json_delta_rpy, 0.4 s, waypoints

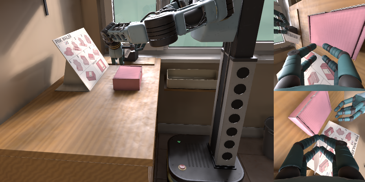R 436 -142 899, 50 60 -63, 40 49 78, 0, tips 19 -6 130, 19 7 130, -19 7 131, -19 -6 131. L 490 40 880, 1 -67 -74, -1 74 -67, 14, tips 19 15 131, 19 -15 131, -19 -15 131, -19 15 131. Base. Camera 284 1083 1181, 10 -90 -41, -99 -10 -3

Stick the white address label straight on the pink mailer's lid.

{"right": {"position": {"x": -34.9, "y": 87.4, "z": -19.5}, "rotation": {"roll": -1.8, "pitch": 2.0, "yaw": 35.2}, "thumb": {"thumb_x": 0.0, "thumb_y": 2.1, "thumb_z": -0.7}, "index": {"index_x": 0.0, "index_y": -3.4, "index_z": -1.6}, "middle": {"middle_x": 0.0, "middle_y": -4.4, "middle_z": -1.8}, "ring": {"ring_x": 0.0, "ring_y": 3.2, "ring_z": -1.2}}, "left": {"position": {"x": -0.3, "y": 0.0, "z": -0.4}, "rotation": {"roll": 0.0, "pitch": -0.2, "yaw": 0.0}, "thumb": {"thumb_x": -0.2, "thumb_y": 0.3, "thumb_z": -0.2}, "index": {"index_x": 0.0, "index_y": -0.3, "index_z": 0.1}, "middle": {"middle_x": 0.0, "middle_y": -0.3, "middle_z": 0.1}, "ring": {"ring_x": 0.0, "ring_y": -0.4, "ring_z": -0.1}}, "base": {"forward": 0.0, "left": 0.1, "turn_left": 0.0}}
